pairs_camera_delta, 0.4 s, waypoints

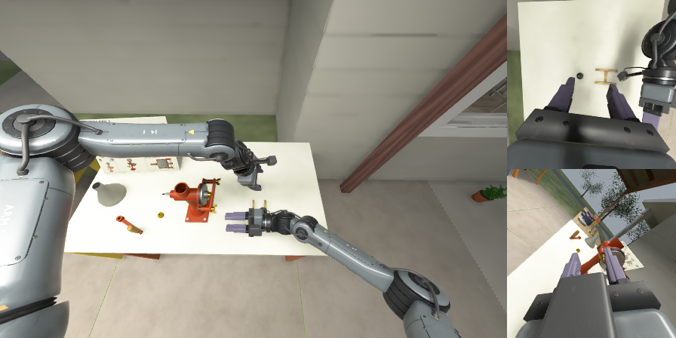R -91 197 626, -100 -1 1, 0 -90 -44, 46. L 17 40 640, 34 37 87, -12 93 -35, 60. Base. Camera 831, 0 -53 -85

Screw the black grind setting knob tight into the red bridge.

R: position x=+0 y=+0 z=+0 rotation rx=+0.0 ry=-0.1 rz=-0.1 | L: position x=+4 y=+15 z=+139 rotation rx=-9.0 ry=-18.2 rz=-16.9 | base forward=+0 left=+0 turn_left=+0.0
